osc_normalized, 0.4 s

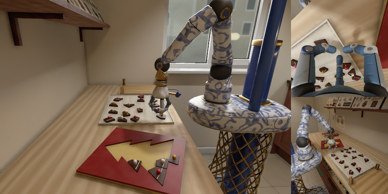R 392 78 65, -1 1 -100, 87 50 0, 20, tips 0 -18 133, 15 9 133, -15 9 132. Base. Camera 525 908 435, -6 -95 -32, -100 6 2

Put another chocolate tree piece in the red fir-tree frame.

[-0.064, -0.637, -0.001, 0.003, -0.003, -0.172, 0.73, 0.000, 0.000, 0.000, 0.000, 0.000, 0.000, 0.000, 0.000, 0.000, 0.000, 0.000, 0.000]
